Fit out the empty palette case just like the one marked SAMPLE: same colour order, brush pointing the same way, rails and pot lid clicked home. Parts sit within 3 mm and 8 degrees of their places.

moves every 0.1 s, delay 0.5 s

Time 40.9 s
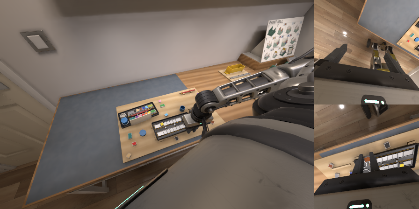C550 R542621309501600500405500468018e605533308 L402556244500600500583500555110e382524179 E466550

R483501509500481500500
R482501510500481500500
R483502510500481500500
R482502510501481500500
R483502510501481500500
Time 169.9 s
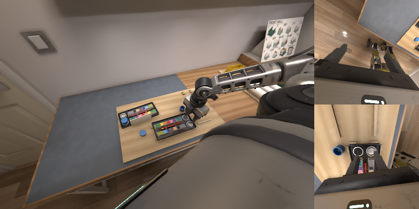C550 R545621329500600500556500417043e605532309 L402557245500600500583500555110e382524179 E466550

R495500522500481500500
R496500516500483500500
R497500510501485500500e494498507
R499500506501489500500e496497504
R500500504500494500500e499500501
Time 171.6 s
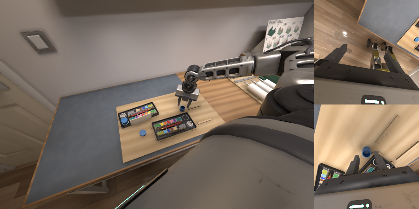C550 R541623349500600500593500463043e597536318 L402556244500600500583500555110e382524179 E466550

hold
R500500500500500500460
R500500500500500500460
R500500500500500500469
hold
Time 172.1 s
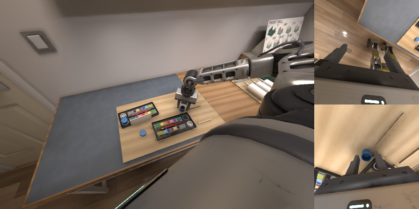C550 R541627349500600500593500463043e596537319 L402556245500600500583500555110e382524179 E466550

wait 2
R500496500
R500491500
R500484500501502500500
R500480499500504500500
R500485497500510500500
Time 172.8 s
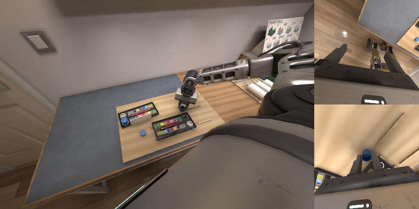C550 R541628349500600500593500463028e595537319 L402556245500600500583500555110e382524179 E466550

R501493494500515500500
R502498491500518500500
R502500488500519500500
R502501486500519500500
R503501484499519500500
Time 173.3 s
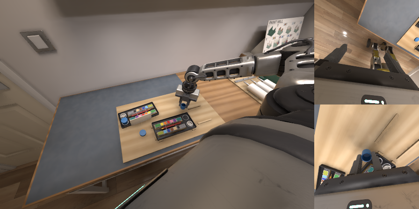C550 R540620348500600500590500456028e598535317 L402556244500600500583500555110e382524179 E466550

R503502483499519500500
R502503483500520500500
R502504486500520500500
R502503489500519500500
R502503491500517500500
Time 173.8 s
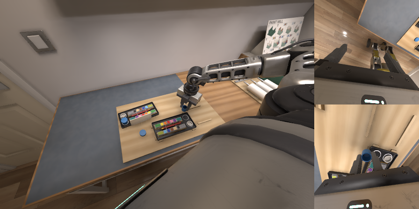C550 R542620342500600500570500428028e601534314 L402556245500600500583500555110e382524179 E466550

R501502495500514500500
R500501498500509500500
R500500499500504500500
hold
hold
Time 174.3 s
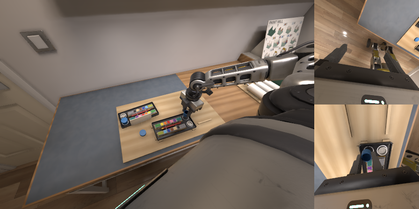C550 R543621335500600500540500408028e603533312 L402556245500600500583500555110e382524179 E466550

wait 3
R500504500
R500508499500501500500
R500509499
R500508500
R500506500
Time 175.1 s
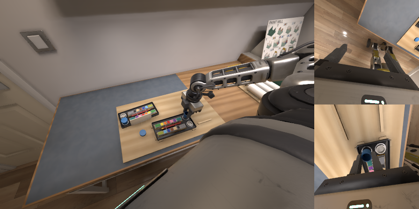C550 R543622334500600500532500405028e603533312 L402556245500600500583500555110e382524179 E466550

R500505500
R500503500
R500502500
hold
hold
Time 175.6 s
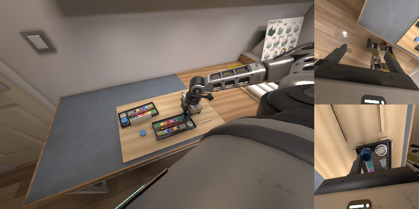C550 R543626334500600500531500405028e602535313 L402556245500600500583500555110e382524179 E466550

R500500500500500500510
R500500500500500500508
hold
hold
hold
hold
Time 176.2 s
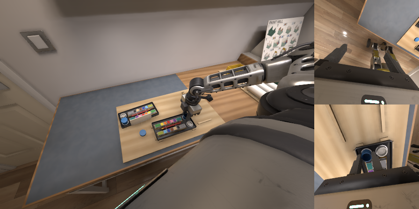C550 R543627334500600500531500405036e601535313 L402557245500600500583500555110e382524179 E466550

R500496500
R500491500
R500485500
R498482499500500500512
R493487497
R485494494
R472499490
R462500486e474510525
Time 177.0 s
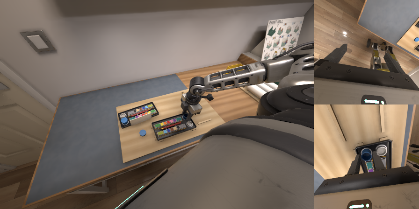C550 R543624334500600500531500405036e602534312 L402556244500600500583500555110e382524179 E466550

R455501483
R452501482
R451503480
R451504481
R451505481
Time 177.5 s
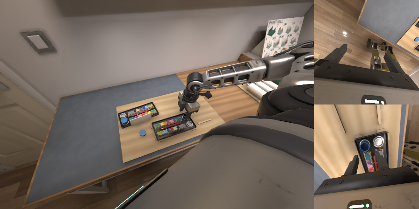C550 R534619330500600500531500405048e597536318 L402556245500600500583500555110e382524179 E466550

R451506481e447516516
R452506481e447513512
R455505483
R465504486
R475503490
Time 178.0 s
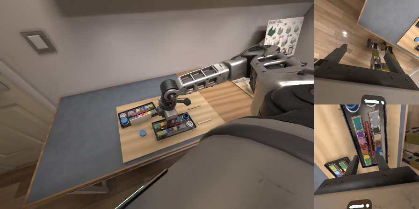C550 R508621321500600500531500405048e573545332 L402557245500600500583500555110e382524179 E466550

R486502495
R494501498
hold
hold
hold
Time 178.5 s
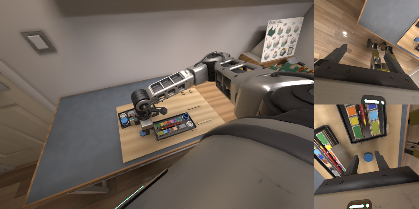C550 R485624312501600500531500405048e550552335 L402557245500600500583500555110e382524179 E466550

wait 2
R500506500
R500512500
R500515499
R501513500
R501509500
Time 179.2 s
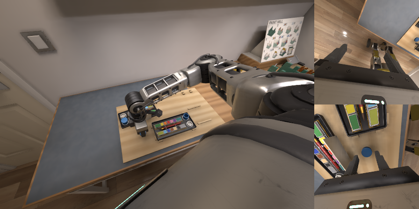C550 R482624311500600500531500405048e548552335 L402557245500600500583500555110e382524179 E466550

R500505500
hold
R500501500
R500500500500500500460
R500500500500500500460
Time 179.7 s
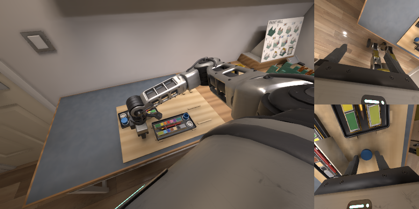C550 R483630311500600500531500405048e548555334 L402557244500600500583500555110e382524179 E466550

R500500500500500500460
R500500500500500500490
R500500500500500500490
R500500500500500500490
hold
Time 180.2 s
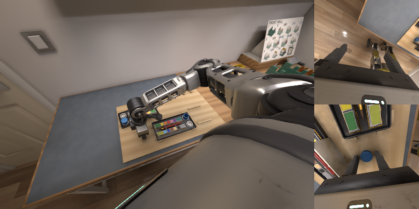C550 R482631311500600500531500405033e548555334 L402557245500600500583500555110e382524179 E466550

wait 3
R500496500
R500491501
R502482501
R506476502
R515477506
R524484509
R534492513
R541498516
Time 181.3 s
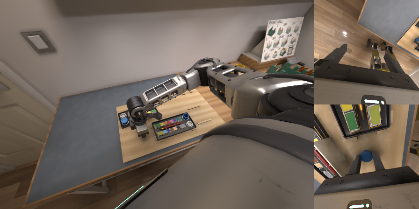C550 R483628311500600500531500405034e549554335 L402557245500600500583500555110e382524179 E466550

R545500517
R546501517
R545501518
R545502518
R545502518
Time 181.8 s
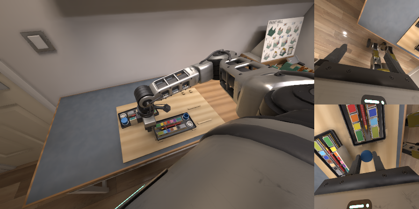C550 R495620316500600500531500405034e565547334 L402557245500600500583500555110e382524179 E466550

R545502517
R544502517
R541502516
R532501513
R523501509
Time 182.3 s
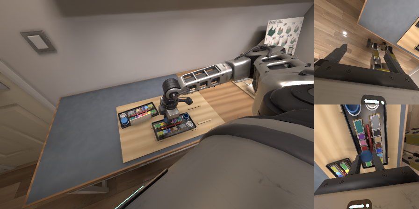C550 R520620325500600500531500405034e590540323 L402557245500600500583500555110e382524179 E466550

R513501505
R505500502
R501500501
hold
hold
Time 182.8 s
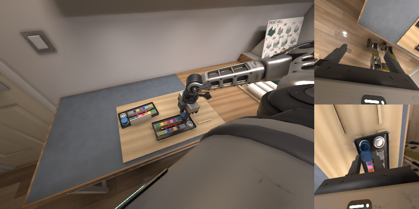C550 R540621333500600500532500405034e602534312 L402557245500600500583500555110e382524179 E466550

hold
hold
R500503500
R500506500
R500507500
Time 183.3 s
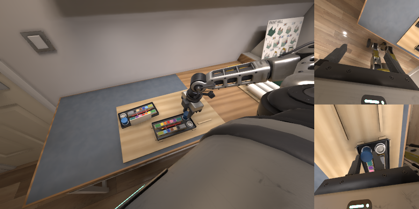C550 R543621334500600500531500405034e603533311 L402557245500600500583500555110e382524179 E466550

R499507500
R500506500
R500504500
R500504500
R500504500
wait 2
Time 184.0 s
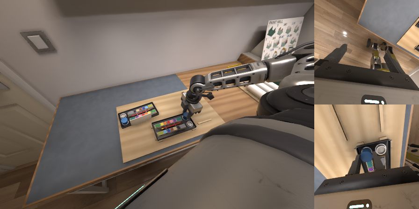C550 R543624334500600500531500405034e602534312 L402557244500600500583500555110e382524179 E466550

hold
R500503500
R500506500
R500507500
R501508500
